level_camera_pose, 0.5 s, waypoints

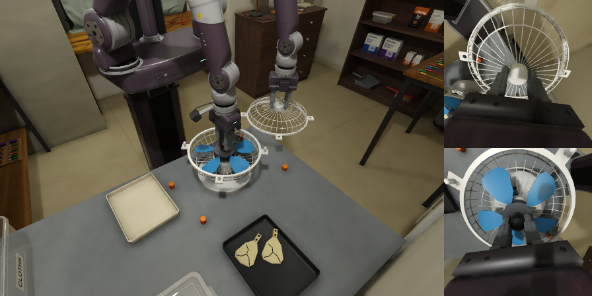R -1 491 559, 0 100 0, -60 0 80, 28. L 208 485 770, -1 100 0, 99 1 -11, 41. Base. Camera 632, -1 68 74, 100 2 0
R500623390500600500440500580028 L552621443499600500599501489041 B500500500

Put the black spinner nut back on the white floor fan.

R500623389499600501491499600000 L552621443499600500599501489031
